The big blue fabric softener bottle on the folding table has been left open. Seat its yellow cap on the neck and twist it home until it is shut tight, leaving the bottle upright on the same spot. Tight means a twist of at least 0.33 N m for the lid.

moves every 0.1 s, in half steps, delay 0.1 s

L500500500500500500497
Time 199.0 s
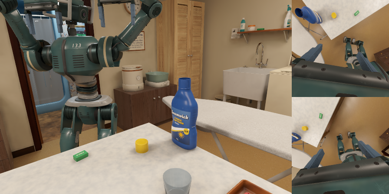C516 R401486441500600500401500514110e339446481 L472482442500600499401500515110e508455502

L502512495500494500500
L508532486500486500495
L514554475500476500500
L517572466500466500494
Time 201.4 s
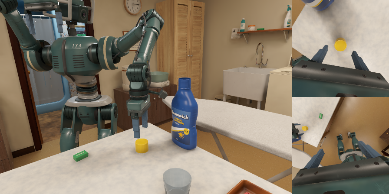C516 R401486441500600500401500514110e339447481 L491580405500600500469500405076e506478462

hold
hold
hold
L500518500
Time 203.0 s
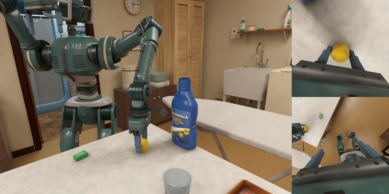C516 R401486441500600500401500515110e339447481 L491595405500600500469500405049e504486456

hold
hold
hold
hold
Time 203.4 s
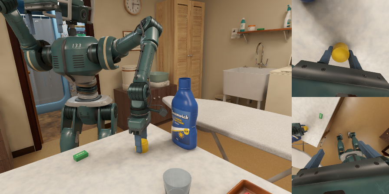C516 R401486441500600500401500515110e339447481 L491595405500600500469500405048e504486456

L500478500500498500500
L500452500500494500500
L503424501501480502500
L504408500501466502500
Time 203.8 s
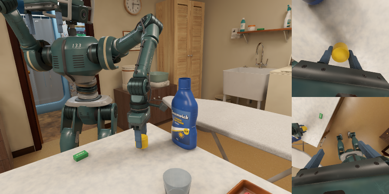C516 R401486441500600500401500514110e339447481 L491586405500600500475500403048e505481459

L509398501501458504500
L511394502501458504500e504448545
L514394503501458502500e500448545
L516392503501456502500e497452544
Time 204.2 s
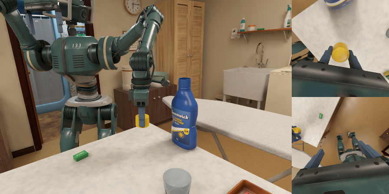C516 R401486441500600500401500514110e339446481 L493563406497600500505500400048e507470469

L517394504499456503500e505466547
L518396504499456503500e511476545
L518396502500456504500e507478540
L518392502500456504500e507484536
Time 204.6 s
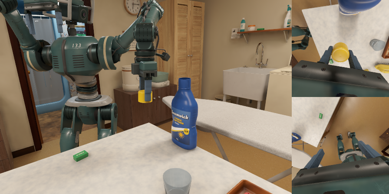C516 R401486441500600500401500514110e339446481 L497541407494600497537500407048e508464479

L520394503499456503500e501484532
L527398505498458501500e502488529
L548414510498458501500e510498526
L571434514499456503500
